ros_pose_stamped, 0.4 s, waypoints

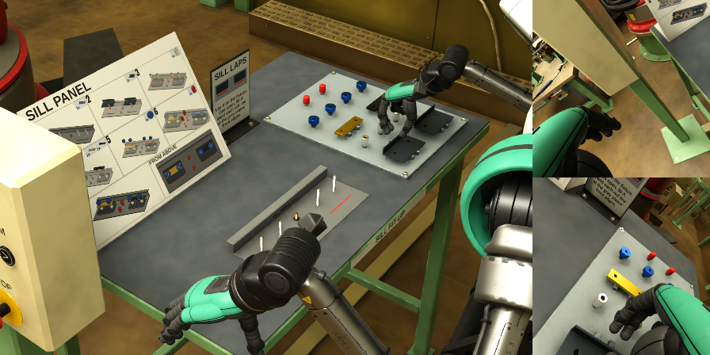R 420 -387 51, 0 1 -100, 99 -17 0, 19, tips 15 30 124, 24 64 126, 6 64 125, -10 40 66, -21 39 60. L 352 481 229, 0 0 -100, -100 0 0, 96, tips 15 12 123, 21 -106 124, 4 -106 125, -13 -107 122, -28 -104 102. Base. Camera -46 1108 1029, 38 -72 -59, -88 -47 1
right_pose: {position: {x: 0.4199, y: -0.3871, z: 0.0506}, orientation: {x: -0.763, y: -0.646, z: -0.001, w: 0.004}}
right_gripper: {position: 0.0194}
right_thumb: {thumb_x: 0.0148, thumb_y: 0.0297, thumb_z: 0.1243}
right_index: {index_x: 0.0239, index_y: 0.0637, index_z: 0.1257}
right_middle: {middle_x: 0.0063, middle_y: 0.0645, middle_z: 0.1254}
right_ring: {ring_x: -0.0099, ring_y: 0.0401, ring_z: 0.0660}
right_little: {little_x: -0.0211, little_y: 0.0393, little_z: 0.0596}
left_pose: {position: {x: 0.3520, y: 0.4808, z: 0.2292}, orientation: {x: 0.707, y: -0.707, z: 0.001, w: 0.000}}
left_gripper: {position: 0.0960}
left_thumb: {thumb_x: 0.0150, thumb_y: 0.0120, thumb_z: 0.1231}
left_index: {index_x: 0.0211, index_y: -0.1056, index_z: 0.1242}
left_middle: {middle_x: 0.0040, middle_y: -0.1062, middle_z: 0.1253}
left_ring: {ring_x: -0.0126, ring_y: -0.1069, ring_z: 0.1215}
left_little: {little_x: -0.0281, little_y: -0.1044, little_z: 0.1022}
base: {forward: 0.0000, left: 0.0000, turn_left: 0.000}

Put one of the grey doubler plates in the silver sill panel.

right_pose: {position: {x: 0.4202, y: -0.3866, z: 0.0328}, orientation: {x: -0.761, y: -0.649, z: -0.001, w: 0.003}}
right_gripper: {position: 0.0097}
right_thumb: {thumb_x: 0.0158, thumb_y: 0.0379, thumb_z: 0.1223}
right_index: {index_x: 0.0234, index_y: 0.0585, index_z: 0.1242}
right_middle: {middle_x: 0.0063, middle_y: 0.0602, middle_z: 0.1239}
right_ring: {ring_x: -0.0099, ring_y: 0.0400, ring_z: 0.0649}
right_little: {little_x: -0.0209, little_y: 0.0393, little_z: 0.0586}
left_pose: {position: {x: 0.3521, y: 0.4809, z: 0.2291}, orientation: {x: 0.707, y: -0.707, z: 0.001, w: 0.001}}
base: {forward: 0.0000, left: 0.0002, turn_left: 0.000}
